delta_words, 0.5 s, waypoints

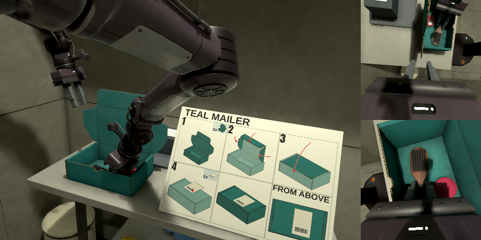R -189 434 671, -44 87 23, 47 0 88, 24. L -348 241 828, 32 94 -11, -31 0 -95, 30. Base. Camera 454, 2 32 95, 100 -7 0

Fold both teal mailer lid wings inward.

R right 4 up 22 near 1 open 7 L up 1 tipaway 0 B500500500
